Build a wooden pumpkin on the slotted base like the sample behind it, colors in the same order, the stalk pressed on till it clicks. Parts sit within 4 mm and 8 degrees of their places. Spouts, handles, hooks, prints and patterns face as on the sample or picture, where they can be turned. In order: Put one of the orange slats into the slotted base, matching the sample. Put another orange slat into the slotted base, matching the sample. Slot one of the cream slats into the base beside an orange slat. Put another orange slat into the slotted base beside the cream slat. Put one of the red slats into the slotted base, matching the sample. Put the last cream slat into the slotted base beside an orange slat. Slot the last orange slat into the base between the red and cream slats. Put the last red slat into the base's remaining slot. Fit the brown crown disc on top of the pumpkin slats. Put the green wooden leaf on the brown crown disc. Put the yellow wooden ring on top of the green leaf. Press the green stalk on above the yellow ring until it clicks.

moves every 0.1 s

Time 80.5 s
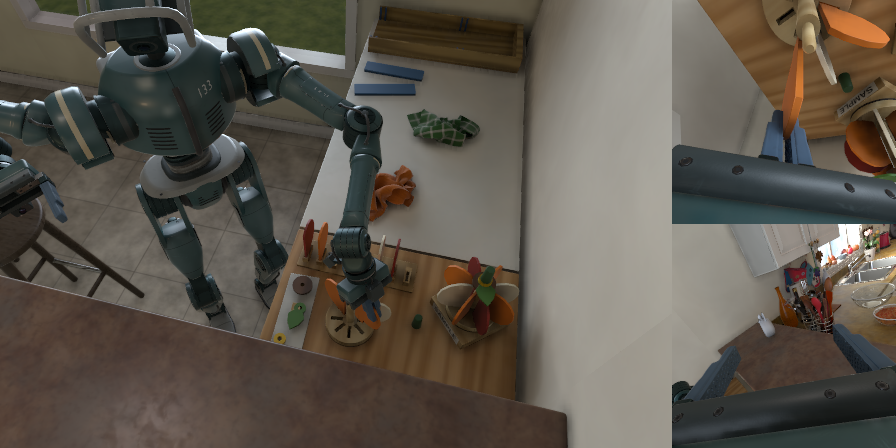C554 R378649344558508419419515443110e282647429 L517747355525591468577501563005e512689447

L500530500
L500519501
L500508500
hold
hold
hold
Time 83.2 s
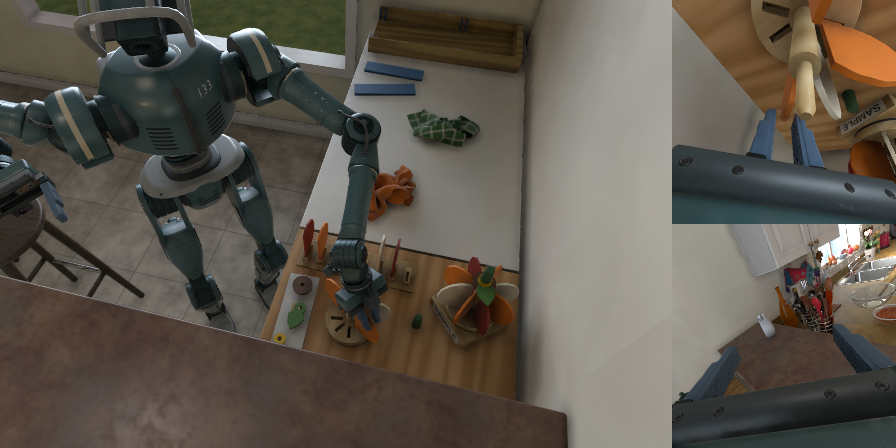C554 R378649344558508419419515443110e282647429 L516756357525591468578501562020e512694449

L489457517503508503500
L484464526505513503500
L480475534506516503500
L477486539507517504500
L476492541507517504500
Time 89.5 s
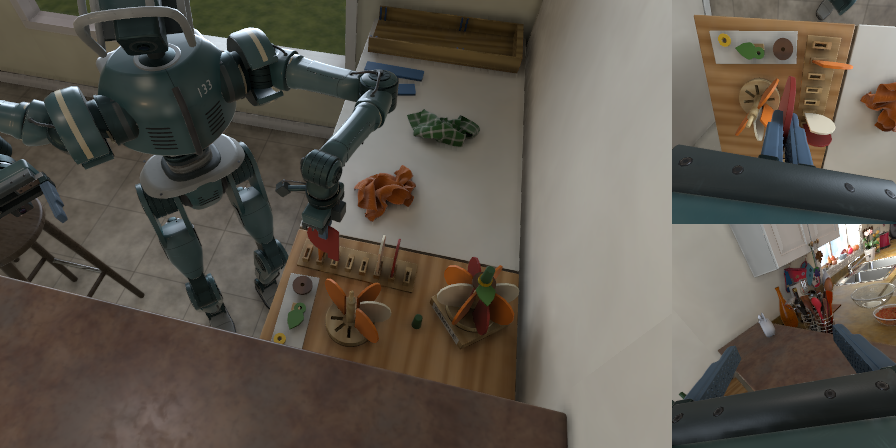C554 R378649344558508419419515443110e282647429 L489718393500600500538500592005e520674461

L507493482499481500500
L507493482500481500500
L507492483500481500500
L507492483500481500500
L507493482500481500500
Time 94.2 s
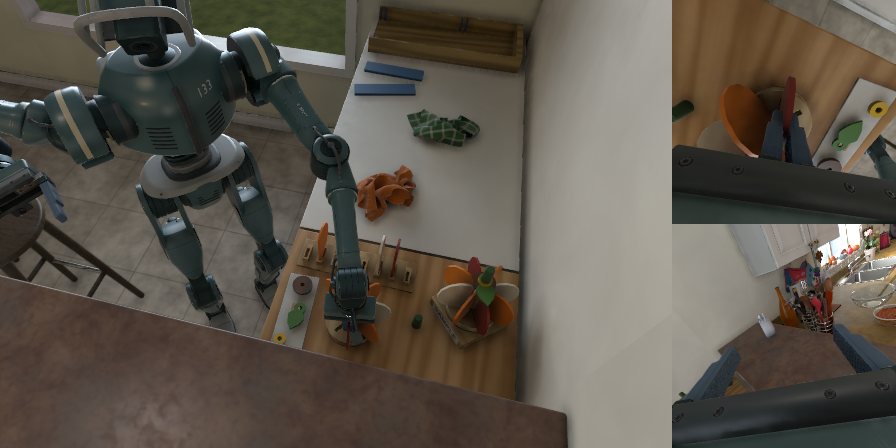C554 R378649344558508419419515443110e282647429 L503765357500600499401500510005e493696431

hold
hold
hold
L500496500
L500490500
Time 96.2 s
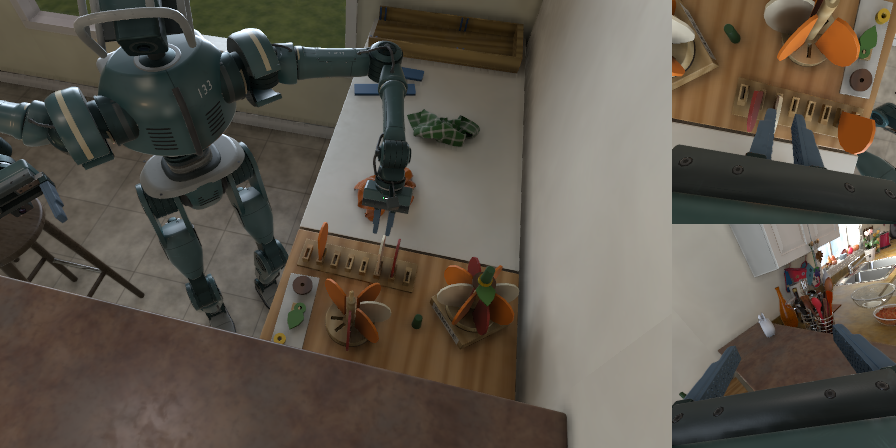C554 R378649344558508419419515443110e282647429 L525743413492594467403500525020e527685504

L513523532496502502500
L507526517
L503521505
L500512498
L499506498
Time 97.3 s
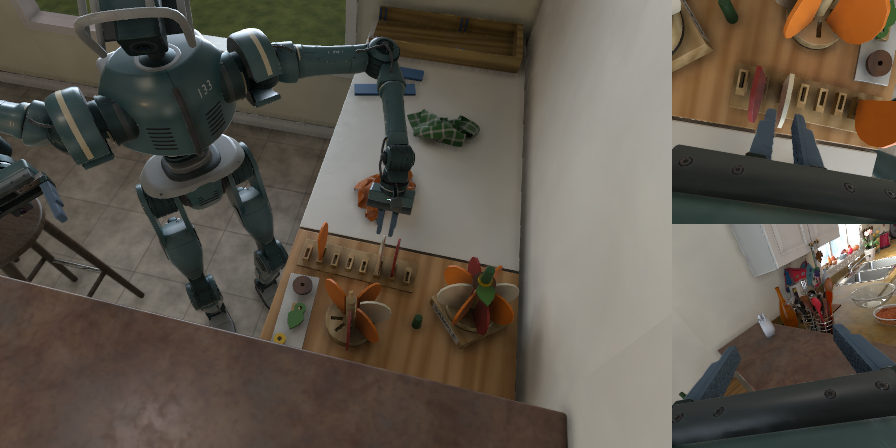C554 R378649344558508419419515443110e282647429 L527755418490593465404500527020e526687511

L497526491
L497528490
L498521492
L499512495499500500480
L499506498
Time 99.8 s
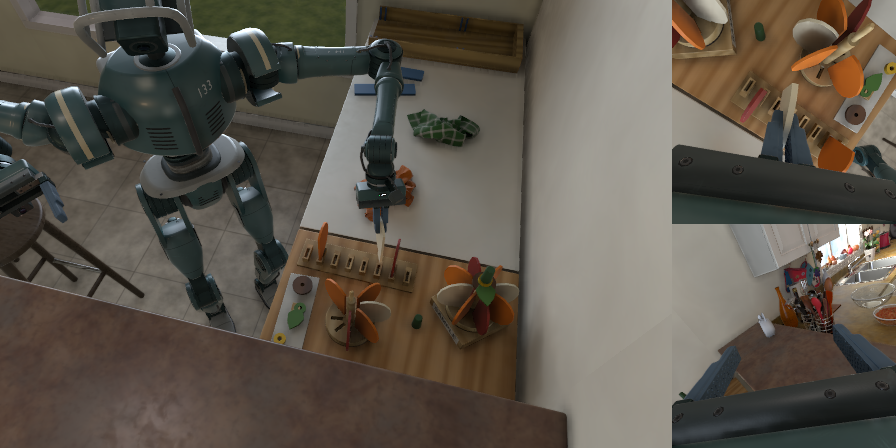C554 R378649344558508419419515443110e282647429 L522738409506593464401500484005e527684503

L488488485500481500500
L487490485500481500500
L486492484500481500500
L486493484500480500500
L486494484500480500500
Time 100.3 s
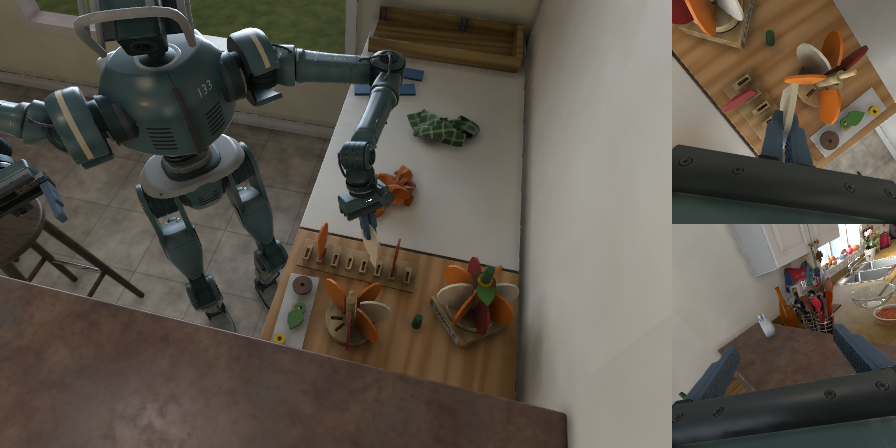C554 R378649344558508419419515443110e282647429 L515733401517593468413500451005e528683490

L487494484500481500500
L486494484500481501500
L486494484500481500500
L486494484500481500500
L486494484500481500500
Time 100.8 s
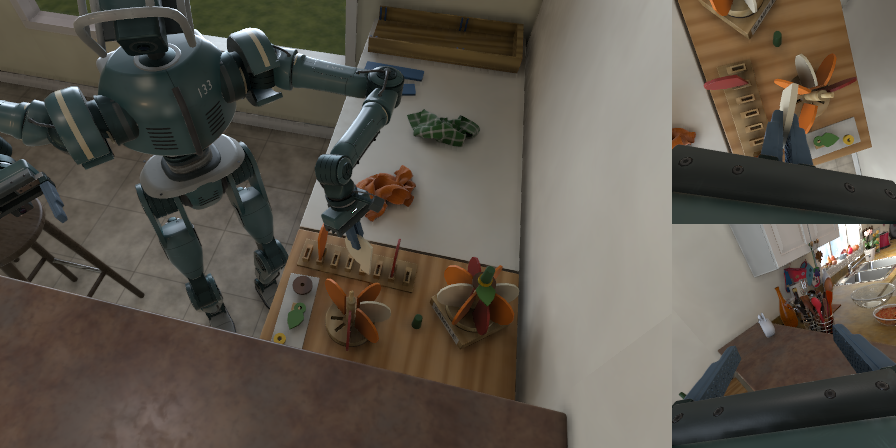C554 R378649344558508419419515443110e282647429 L508730392527593476435499424005e525683474

L486494485500480500500
L485494485500480500500
L485494484500481500500e486494468
L485494484500481500500
L484495483500481500500
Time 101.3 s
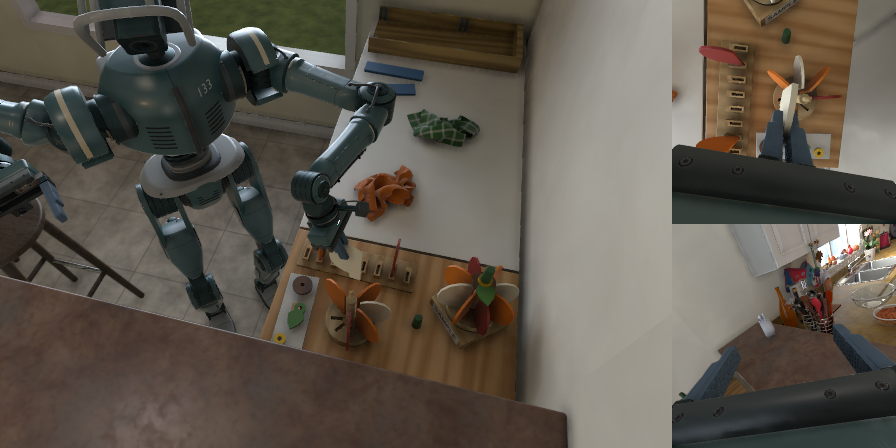C554 R378648344558508419419515443110e282647429 L500726384533594487466500406005e518680457

L481498481500482500500
L479510477500485500500
L478525476499488500500
L484540483
L493548492499498500500
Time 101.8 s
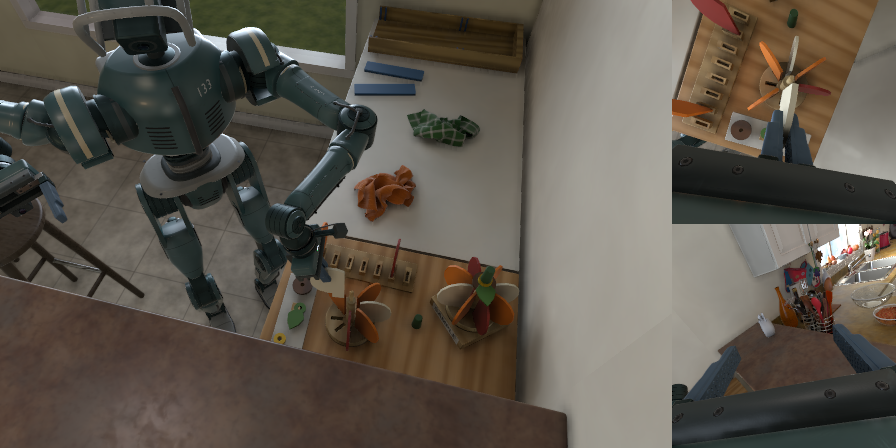C554 R377649344558508419419515443110e282647429 L490735373535594496490499401005e507685442

L499550499
L500544500
L500531500
L500519500
hold
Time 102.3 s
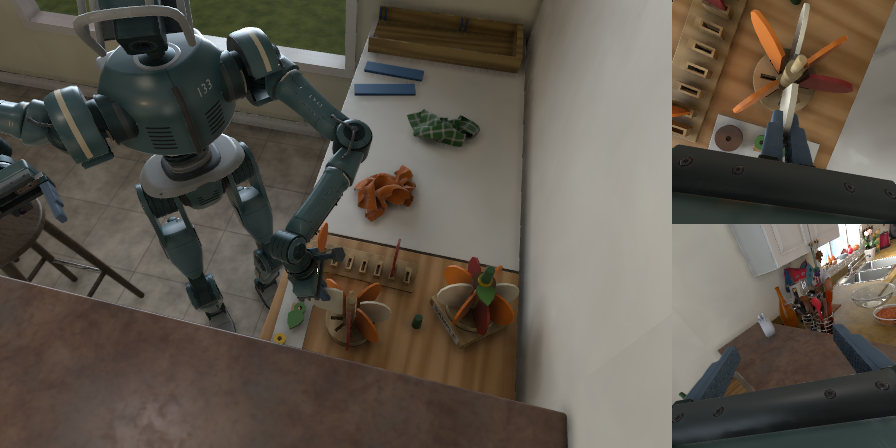C554 R378649344558508419419515443110e282647429 L490755373535594495490499401005e506695442

L500502500
L500500500
hold
L500501500
L500504500
L500509500
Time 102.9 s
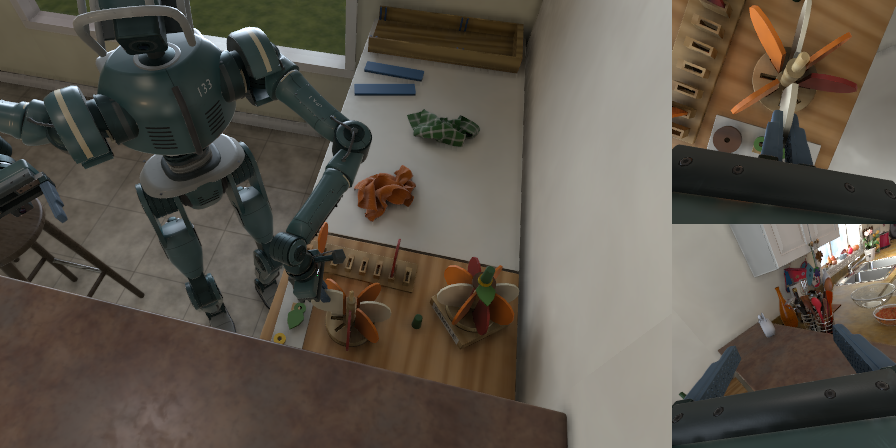C554 R378649344558508419419515443110e282647429 L490757373535594495490499401005e505695442

L500513500
L500515499
L500515499500500501500
L499515500
L500513501
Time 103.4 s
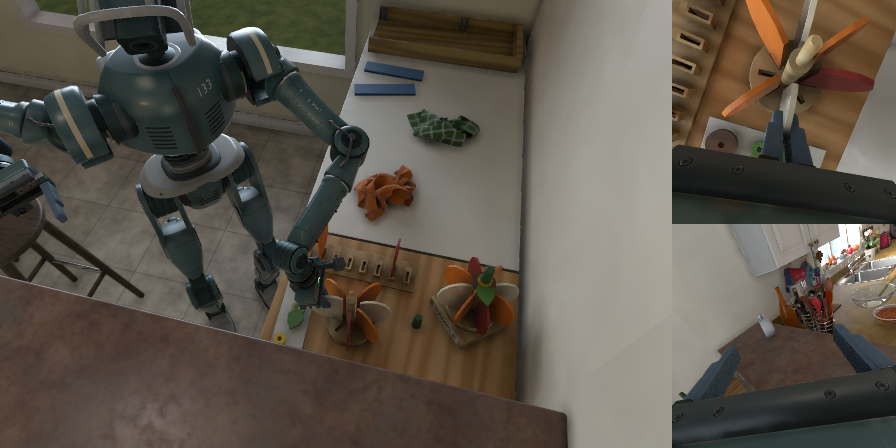C554 R378649344558508419419515443110e282647429 L490764373534594495490499401005e504699442

L500511500
L500506500
hold
hold
L500500500500500500515
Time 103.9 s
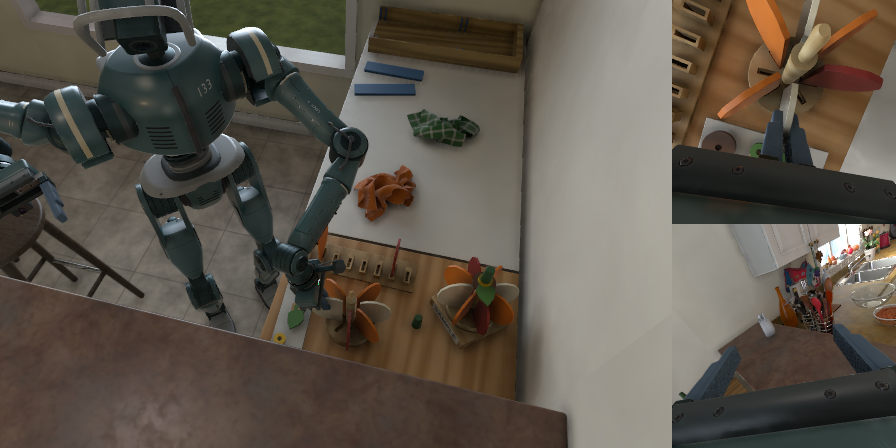C554 R378649344558508419419515443110e282647429 L490766373534594495490499401006e504700442

hold
hold
L500500500
L499497500
L498492500
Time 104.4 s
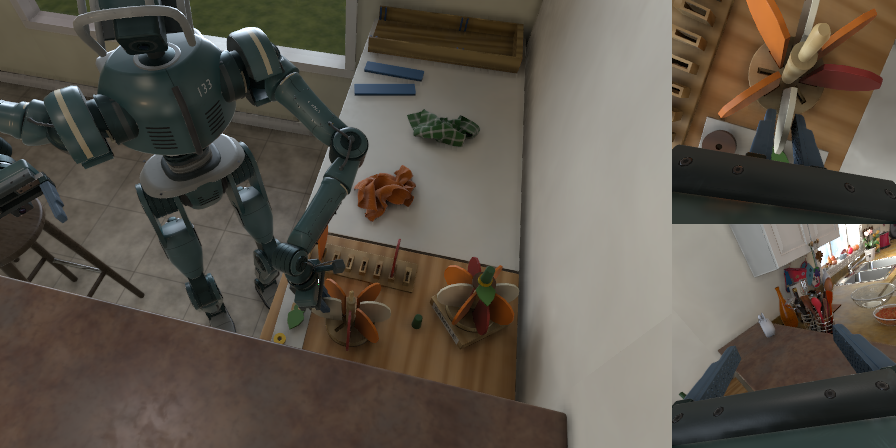C554 R378649344558508419419515443110e282647429 L489766373534594495490499401020e504700442

L497481500
L495470501500501500500
L495463502501506501500
L497463504501513503500
L499468506501517503500
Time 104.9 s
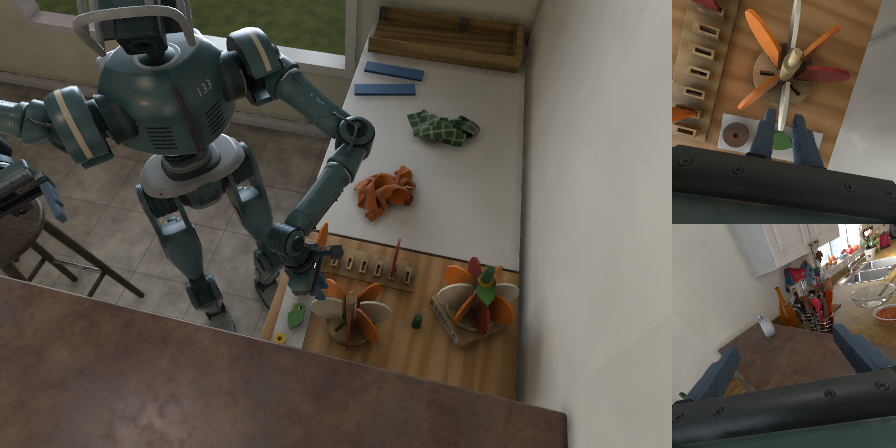C554 R378649344558508419419515443110e282647429 L487749374531595492477499403020e507693443

L499476509501518503500
L499482512501519504500
L499486515502519504500
L499489517502518503500e514490518
L499491518502518503500
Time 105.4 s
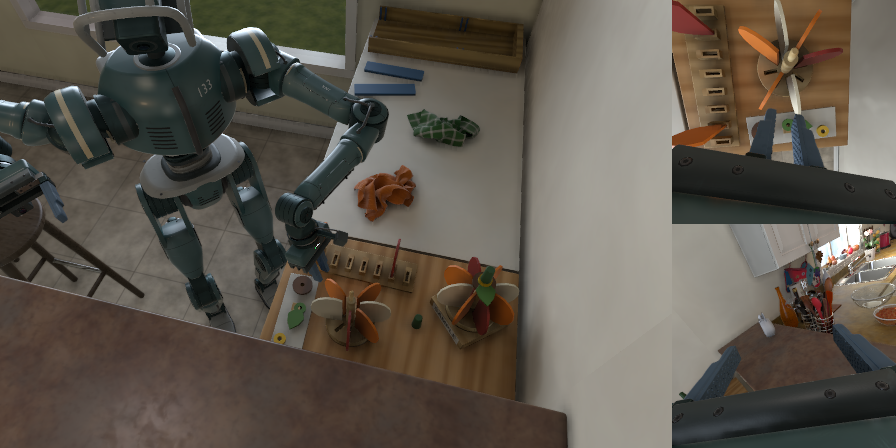C554 R378649344558508419419515443110e282647429 L487741381522596485446499416020e515688452

L499493519502519503500
L499496520502519503500
L499497521503518503500
L499498521503518503500
L499499521503519503500
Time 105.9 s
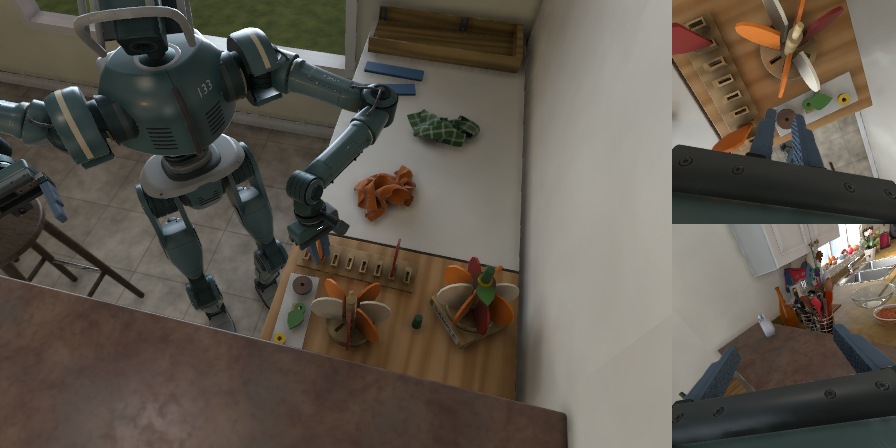C554 R378649344558508419419515443110e282647429 L486739392512598483421499439020e521686463

L499500522503519502500
L499500522503518502500
L499500521504518502500
L500500521504518501500
L500500522504519501500
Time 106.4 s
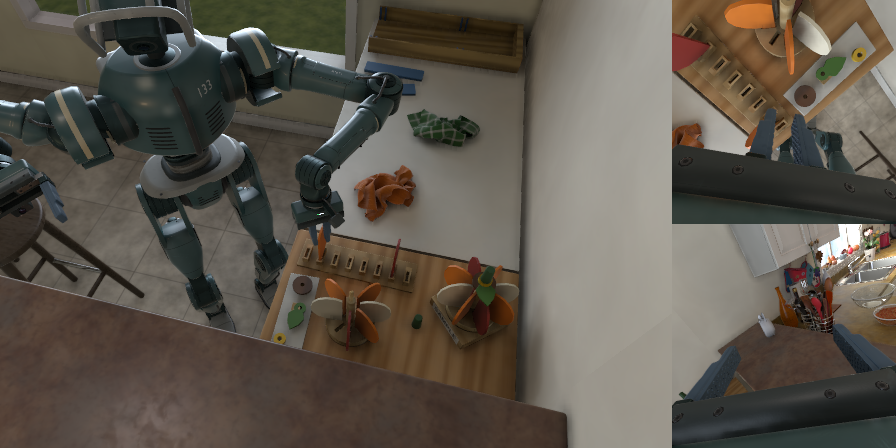C554 R378649344558508419419515443110e282647429 L486739404504599487405500469020e525686474

L499499522504519501500
L499499522504518501500
L500500522503518501500
L500501522503518500500
L500503523504519500500
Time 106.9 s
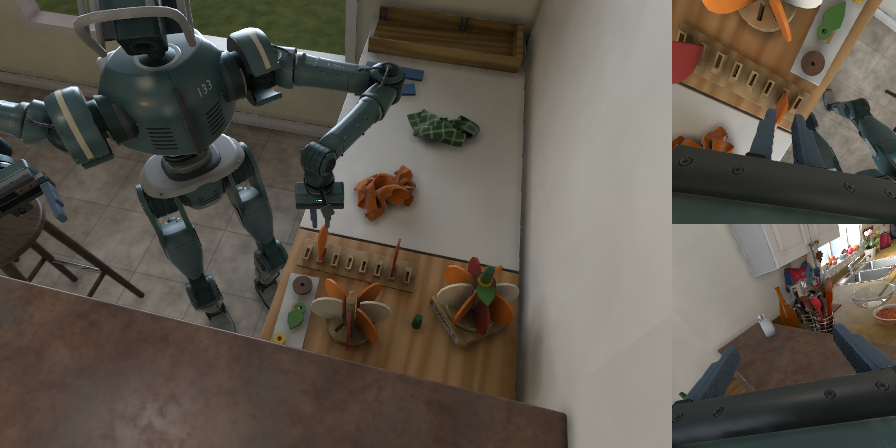C554 R378649344558508419419515443110e282647429 L486739416500600492400500503020e527685483

L500506525504519500500
L501514523504516500500
L501525518503513499500e501505512
L500528511502508499500e500505505
L499522504501504500500e500506502
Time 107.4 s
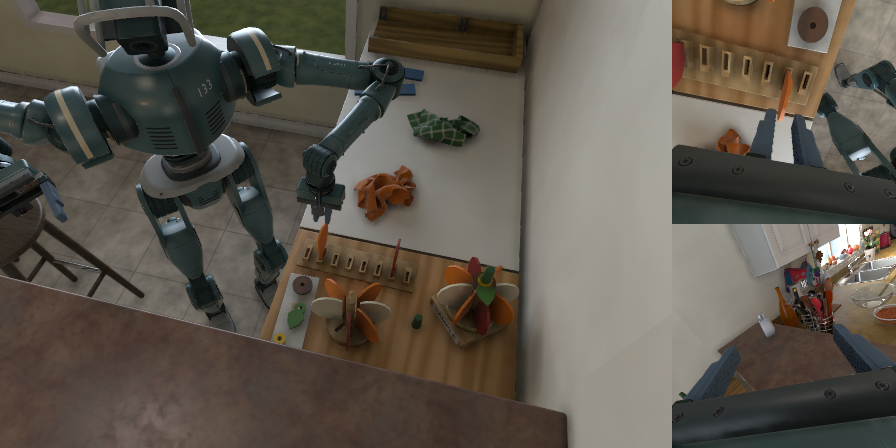C554 R378649344558508419419515443110e282647429 L486749425499600498403500526020e527687489

L500513500
hold
L500501500
hold
hold
L500506500499499500500
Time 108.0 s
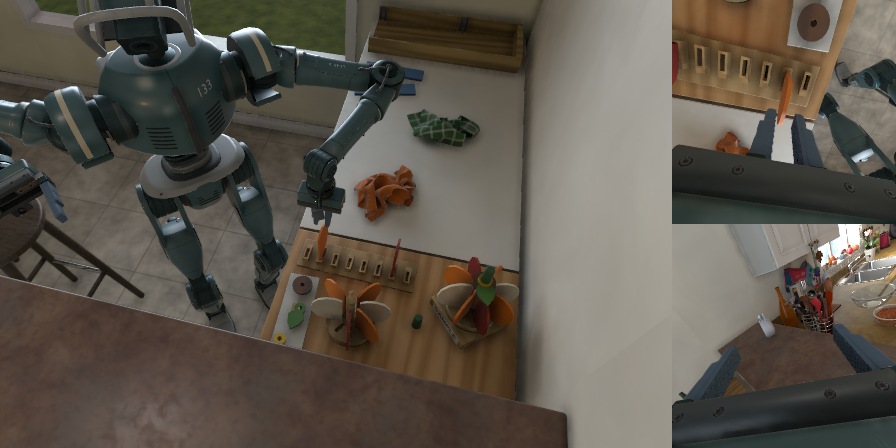C554 R378649344558508419419515443110e282647429 L486751425499600498404500527020e527688489

L500514500
L499524500
L499530500
L500527500
L500518500500500500480
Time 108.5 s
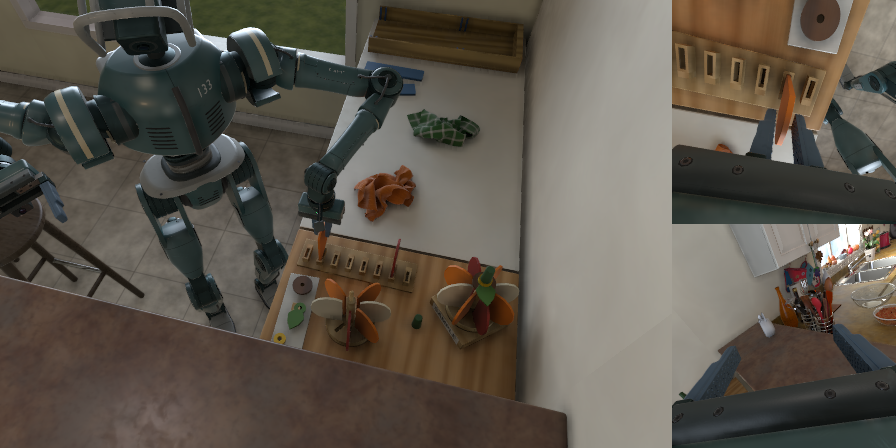C554 R378649344558508419419515443110e282647429 L486764425499600497403500526020e526693489

L500509500
L500505499
hold
hold
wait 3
L500496500
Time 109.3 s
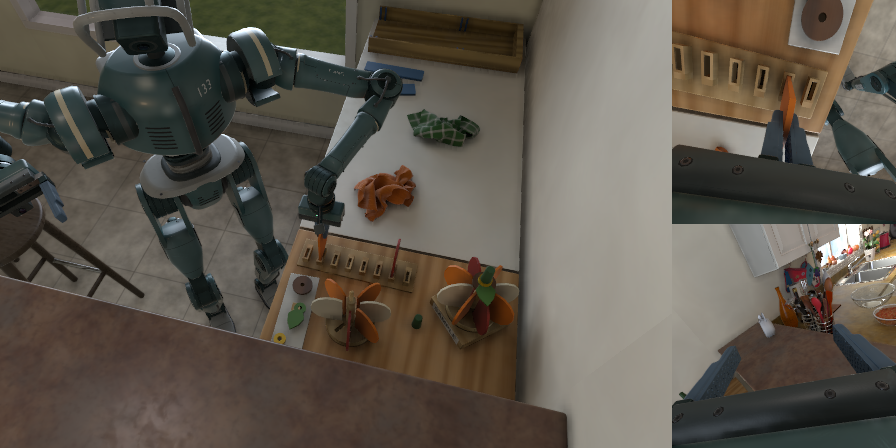C554 R378649344558508419419515443110e282647429 L486765424499600497403500526005e526694488

L500489500
L500479500
L500471499500499500500
L501463495500494500500
L501459489500488500500e501484491
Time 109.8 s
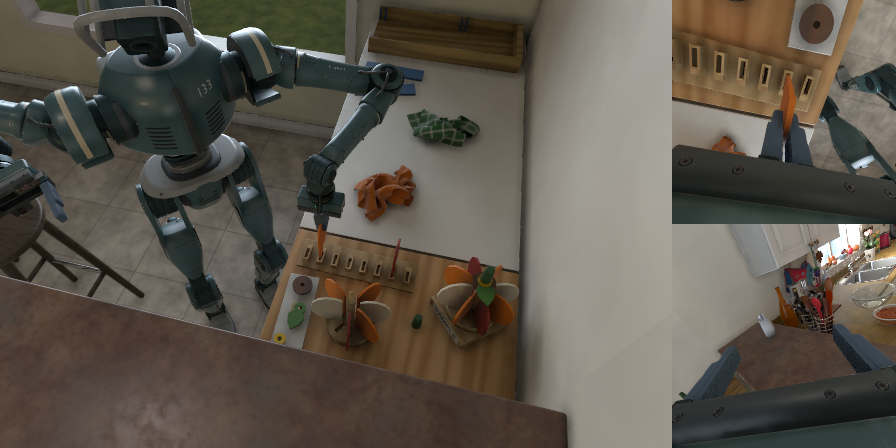C554 R378648344558508419419515443110e282647429 L486753424499600497403500522005e527690489

L502466482500484500500e500485484
L503476477501482500500
L503484477501481500500
L502486479500480500500
L502487481500480500500
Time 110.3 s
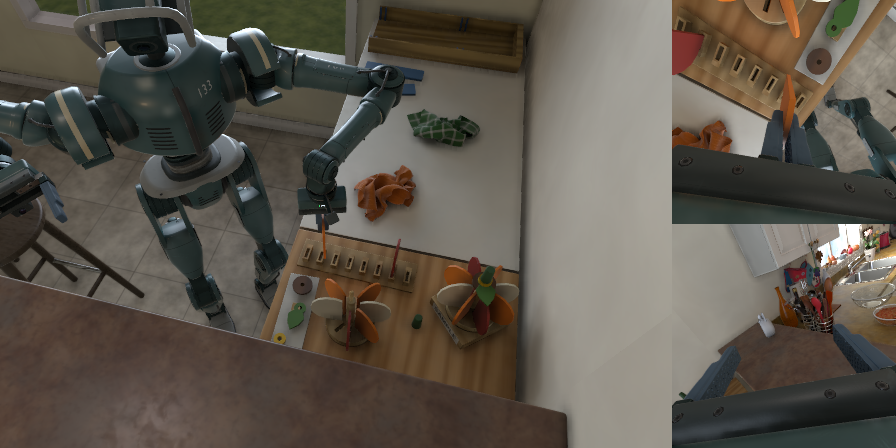C554 R378649344558508419419515443110e282647429 L487740413500600498401500490005e526685479

L503486480500480500500
L503487480500481500500
L502487481500481500500
L502487481500480499500
L503486481500480499500
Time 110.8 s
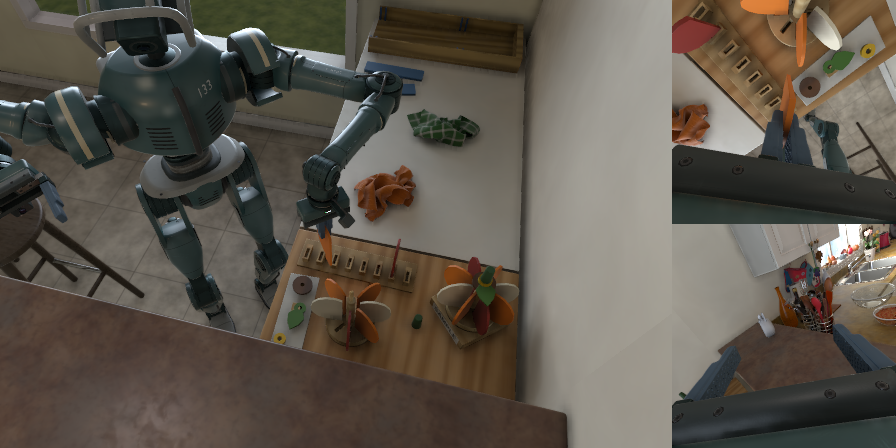C554 R378649344558508419419515443110e282647429 L489733403501600498411500455005e524683470

L503487481500481500500
L502488481500481500500
L502487481500480500500
L502487481500480500500
L503487481499481500500
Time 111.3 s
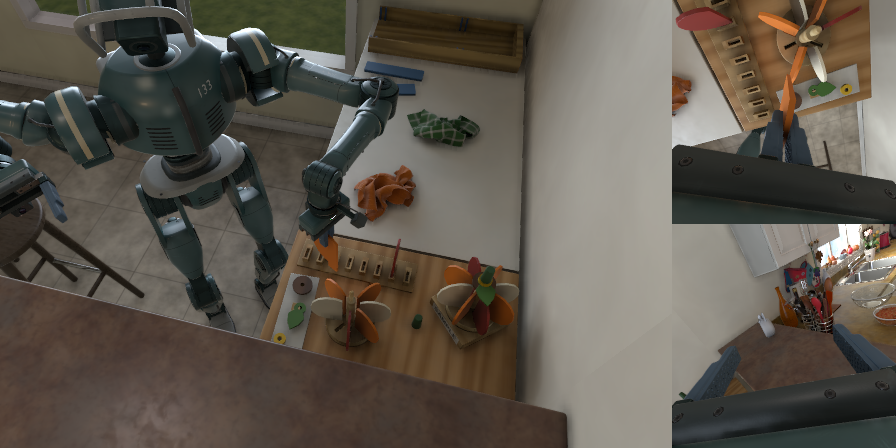C554 R378649344558508419419515443110e282647429 L490726393501600499433500426005e521680462

L503488480499481500500
L503487481500481500500
L502488481500480500500
L502487481500480500500
L502487481500481500500
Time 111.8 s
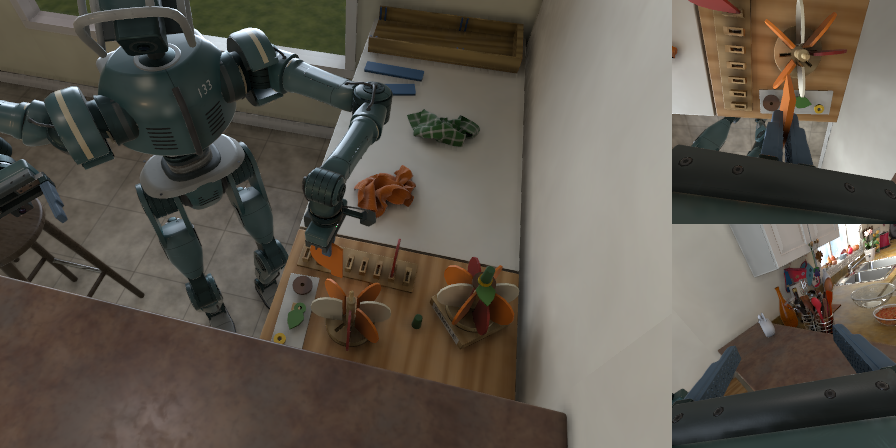C554 R378649344558508419419515443110e282647429 L491720383501600499463500407005e516676453

L502488481500481500500
L502489480500480500500
L503489479499480500500
L503491479499481499500
L503497479500481499500
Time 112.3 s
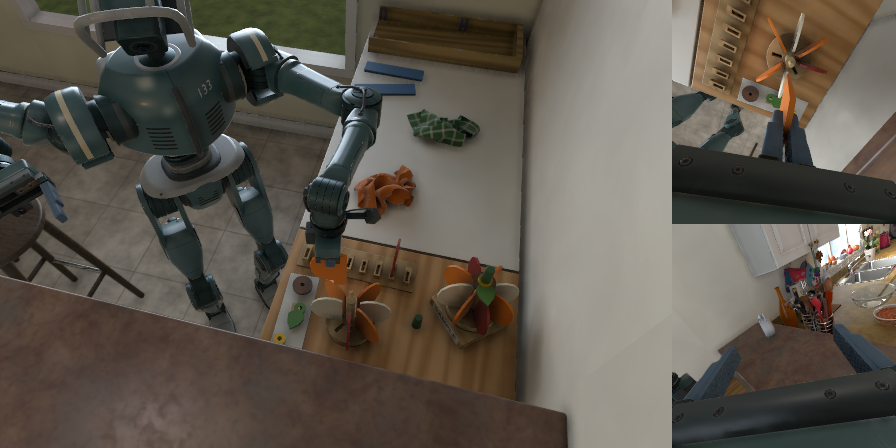C554 R378649344558508419419515443110e282647429 L492714372501600499498499400005e510673444

L502502479500480500500
L502509481500480500500
L502516486500481500500
L502521491499481500500
L501524495499480500500
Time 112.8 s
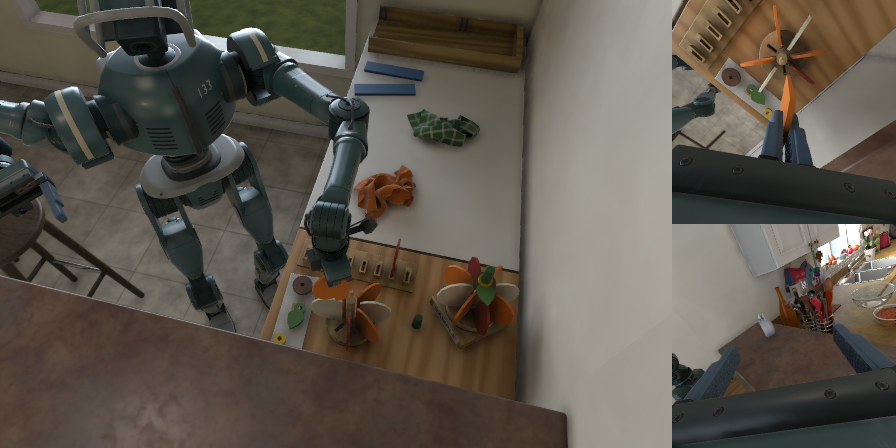C554 R378649344558508419419515443110e282647429 L493719363501600500534499406005e503675438

L501528497500480500500
L500532499500481500500
L500541500500484500500
L500549501500487500500
L500550500500493500500
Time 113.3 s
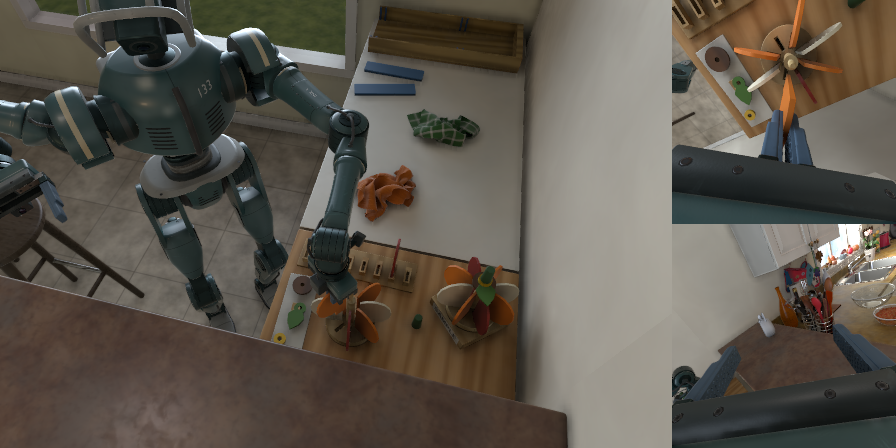C554 R378649344558508419419515443110e282647429 L493739363501600500562500421005e503684437

L500545500
L500533500
L500520500
L500508500
hold
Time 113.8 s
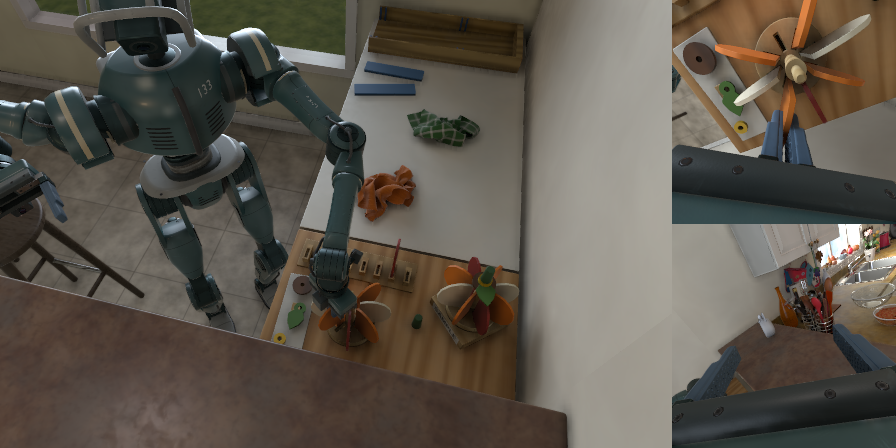C554 R378649344558508419419515443110e282647429 L493754363501600500563499422005e502692437

hold
L500499500500499500500
hold
L500502500
L500507500
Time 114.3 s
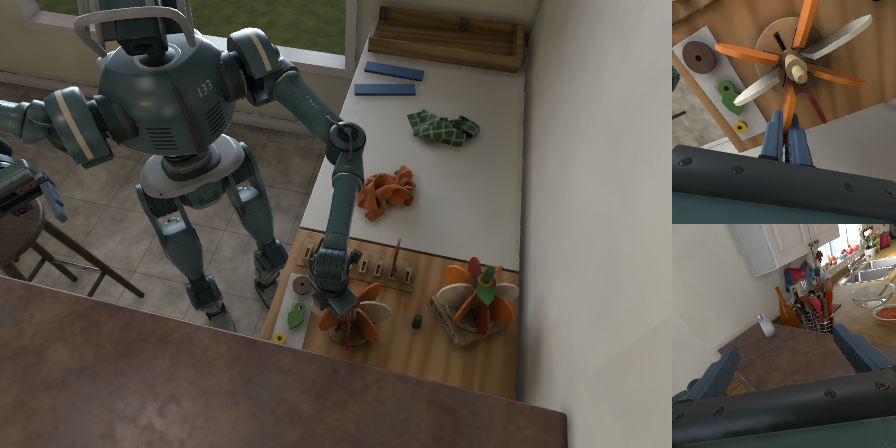C554 R378649344558508419419515443110e282647429 L493755363501600500564499423005e502692437

L500512500
L500514500
L500515500
L500516500
L500515500
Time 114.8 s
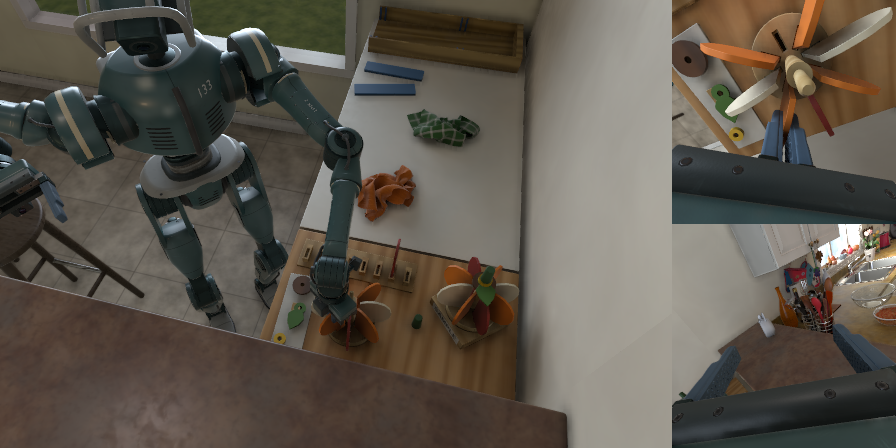C554 R378649344558508419419515443110e282647429 L493762362501600500564499423005e500695437

L500512500
L500508500
hold
hold
hold
L500500500500500500515
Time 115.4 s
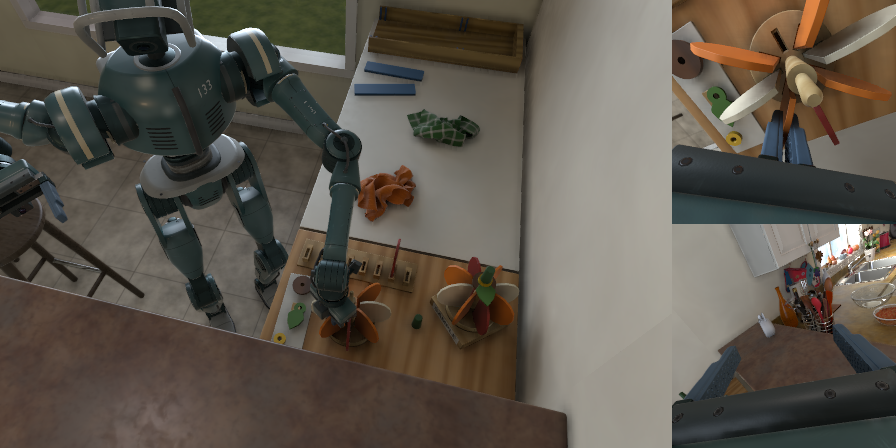C554 R378649344558508419419515443110e282647429 L493765362501600500564499423005e499697437

hold
hold
hold
L500497500
L500490500
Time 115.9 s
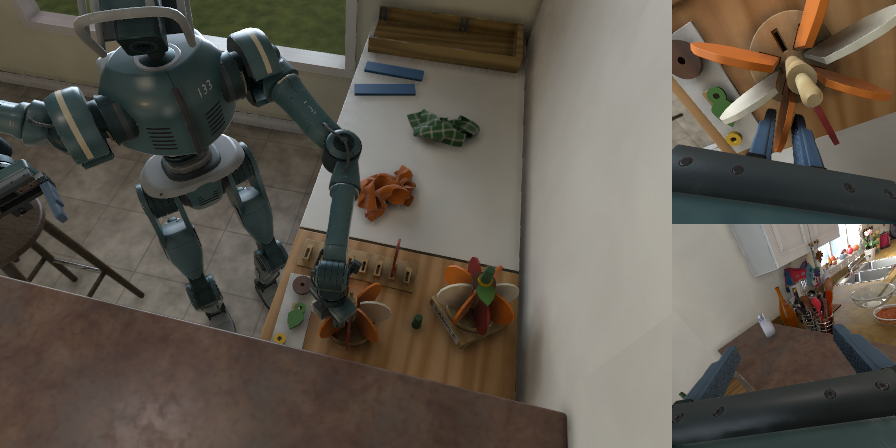C554 R378649344558508419419515443110e282647429 L493765362501600500564499423020e499697437

L500479500
L500466500500502500500
L503459504501507499500
L508459510502513497500
L511467514502517497500
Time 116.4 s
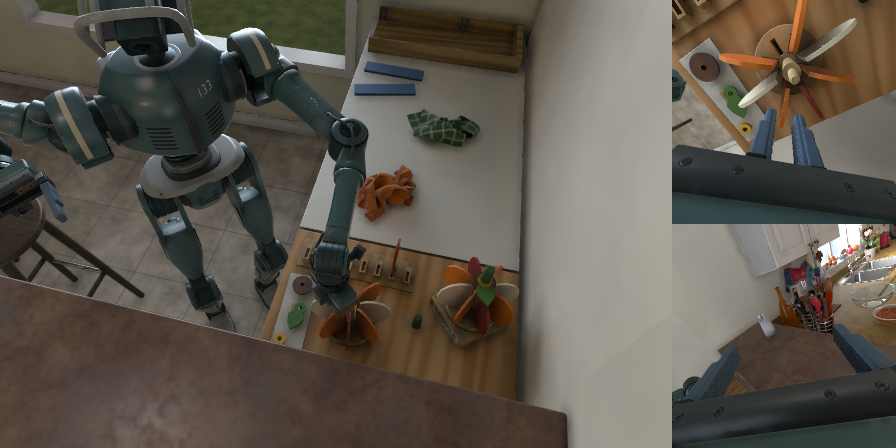C554 R378649344558508419419515443110e282647429 L495748364503600501556499417020e504689439

L513477516502519497500
L513485517502520496500
L513490517502520495500
L513492516502519495500e512491514
L514494516502519496500e512489514
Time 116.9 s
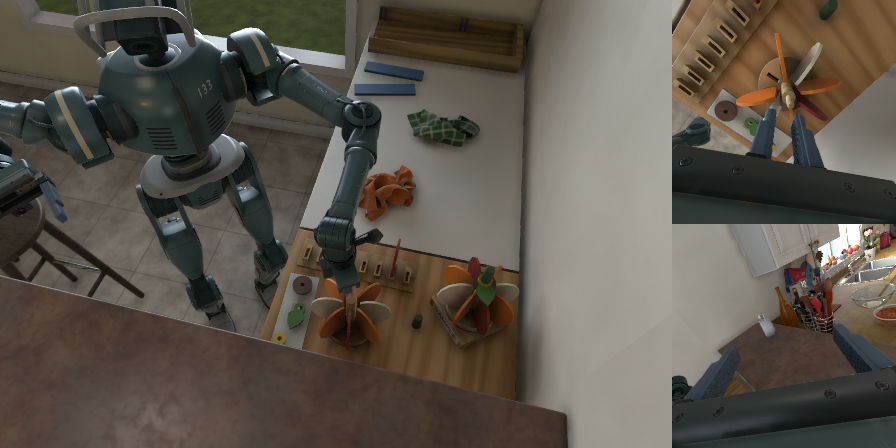C554 R378648344558508419419515443110e282647429 L502740373511599501523499403020e511683446

L514495516501519496500e513493518
L514496516500519495500e513496518
L514497516500520495500
L514498517500520496500
L514499517500519496500
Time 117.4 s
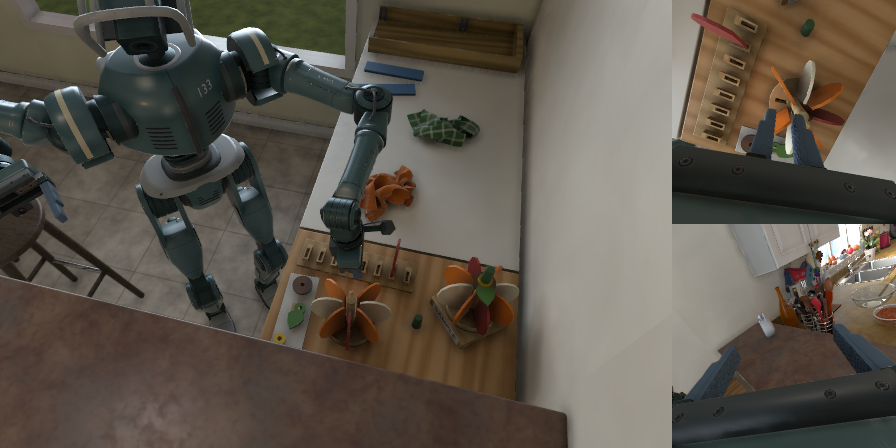C554 R378649344558508419419515443110e282647429 L509738382519598496487499401020e518680457

L514499516499519496500
L513499515499519496500
L513500516499519496500
L513500516498519496500
L513500516498519496500
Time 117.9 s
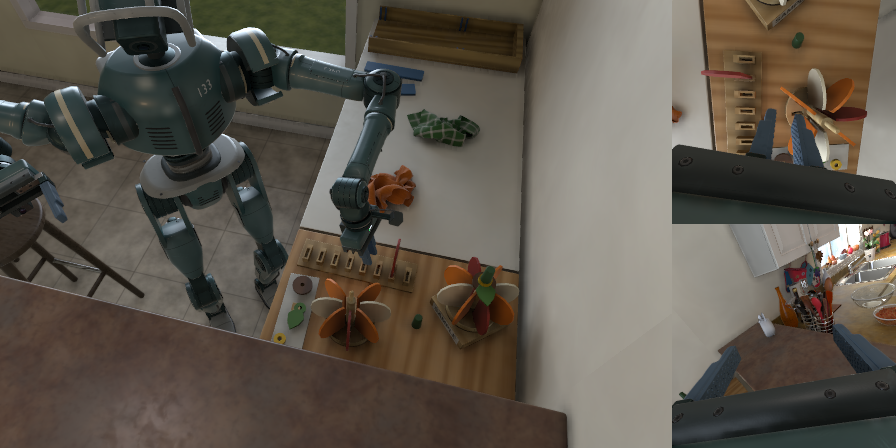C554 R378649344558508419419515443110e282647429 L516737390524596486453499412020e524680470

L513500516498519496500
L513500515497519496500
L512500515497520497500
L512500516497520497500
L512499516497519497500
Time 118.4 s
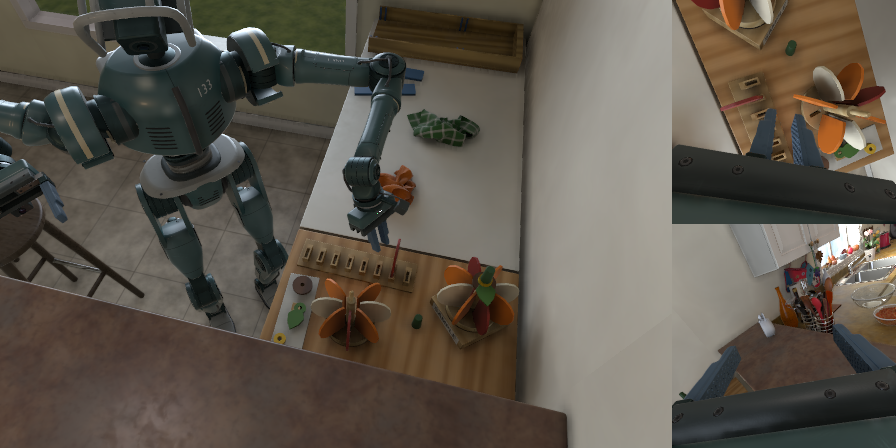C554 R378649344558508419419515443110e282647429 L523737398523593473425499434020e528680487

L512500515496519497500
L512500515496519498500
L512500516496519498500
L511500516496519498500
L511500515496520499500
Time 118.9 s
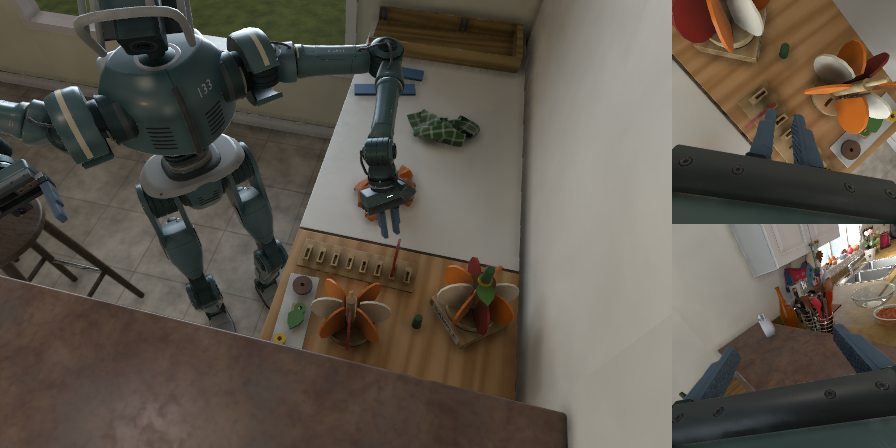C554 R378649344558508419419515443110e282647429 L529737406515590459407499464020e527681504

L511499515496520499500
L511500516496520499500
L510501516495520499500
L511503517495519500500
L511509517496519500500
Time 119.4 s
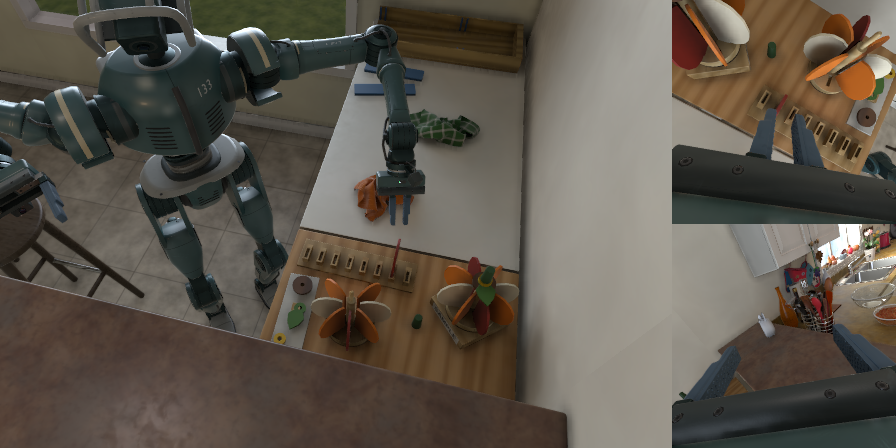C554 R378649344558508419419515443110e282647429 L535737415500586449400499499020e524681517

L511516517496520500500
L508526514496518500500
L505536509496514500500
L501535502498509500500
L499525496
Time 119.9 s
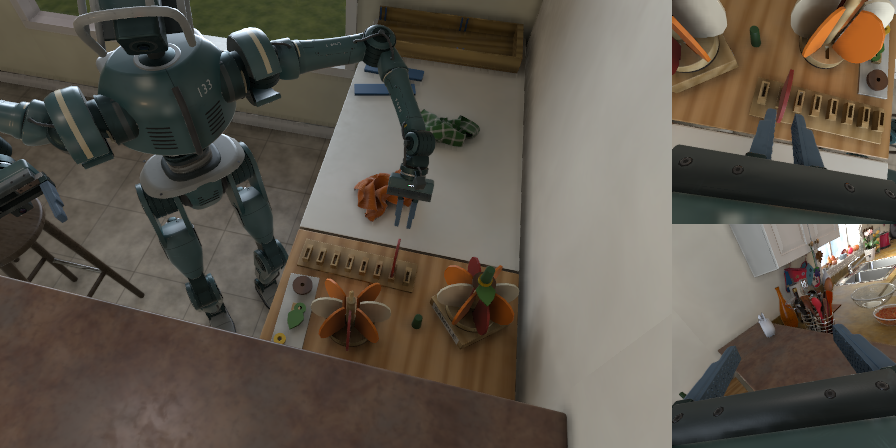C554 R378649344558508419419515443110e282647429 L539752421485583446403499526020e524684519

L498513494
L499505497500500500500
hold
hold
hold
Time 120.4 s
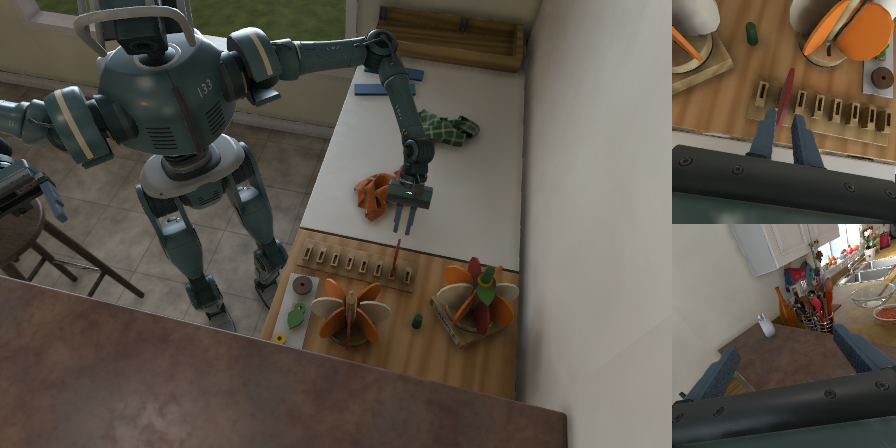C554 R378649344558508419419515443110e282647429 L538755419484582446404499527020e524685517

L499504497e502498495
L498511493
L496519487
L495525484
L496522486500500499500
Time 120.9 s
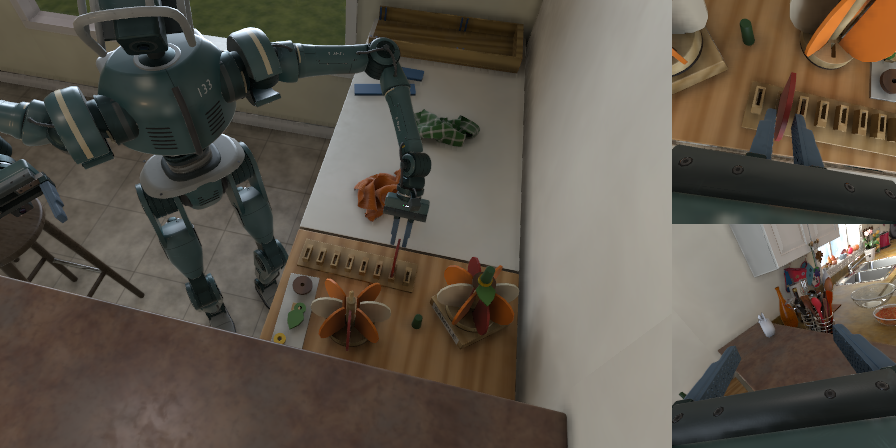C554 R378649344558508419419515443110e282647429 L536763413484583446404499527020e526687511

L498515491500500499480
L499508495
L500504497
hold
hold
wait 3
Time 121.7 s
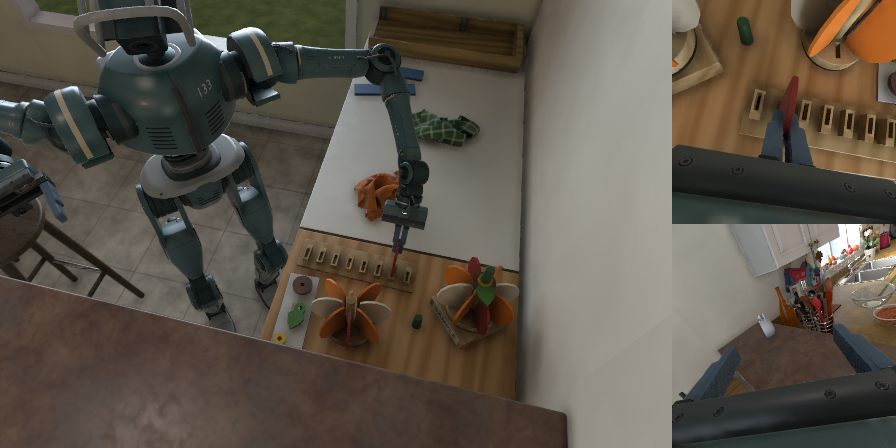C554 R378649344558508419419515443110e282647429 L536766411485583446404500527005e526689507

L500495500
L500488500
L500478500
L499470499
L493461494
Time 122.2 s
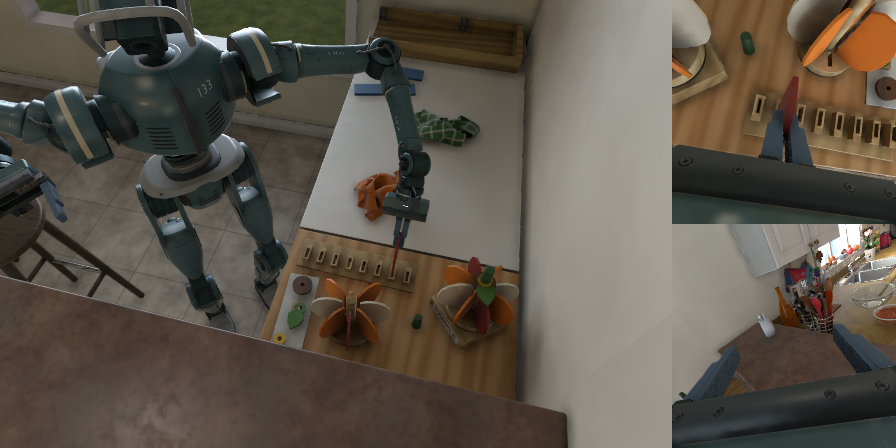C554 R378649344558508419419515443110e282647429 L536756411485583446404500527005e526686510

L486456488
L477458481501498500500
L470462474501496500500
L465467470501494500500e504489479
L464471469500493500500e504489474
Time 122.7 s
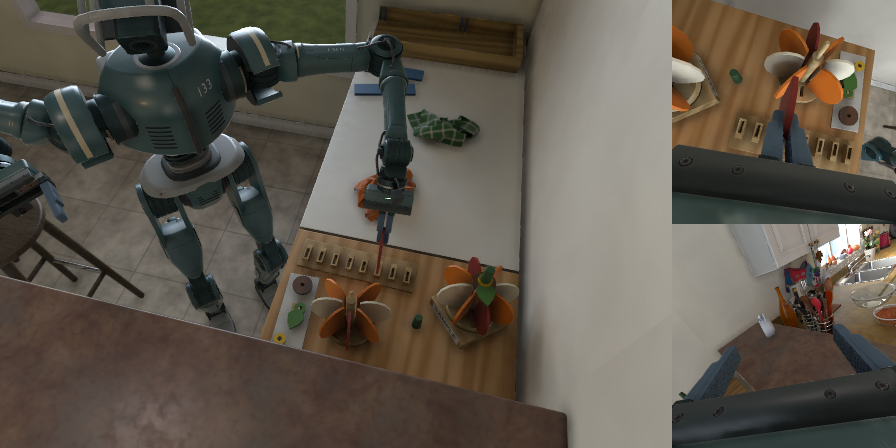C554 R378648344558508419419515443110e282647429 L521736399489583446402500520005e527681505

L462481467500493500500e504492468
L462494468500493501500e501497463
L470517474500494501500e500503467
L480538483500496501500
L491548492
